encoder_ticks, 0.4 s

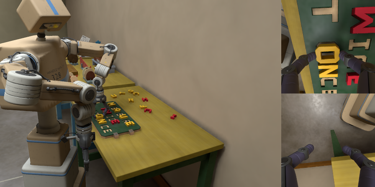R joints 103 61 -116 116 -74 -1 34, 320 -387 102, 0 0 -100, -33 94 0, 59, tips 0 -38 146, 0 37 146. L joints 86 22 -116 122 -68 -18 36, 263 186 27, 0 0 -100, 87 49 0, 44, tips 0 30 146, 0 -31 146. Torso joints 588. Base. Camera 533 -1136 701, -1 93 -36, 100 3 5
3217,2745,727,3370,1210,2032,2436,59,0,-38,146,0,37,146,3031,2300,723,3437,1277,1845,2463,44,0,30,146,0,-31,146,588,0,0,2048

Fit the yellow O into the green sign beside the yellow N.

3217,2745,727,3370,1210,2032,2436,59,0,-38,146,0,38,146,3031,2304,722,3442,1277,1842,2463,29,0,16,143,0,-11,141,588,0,0,2048
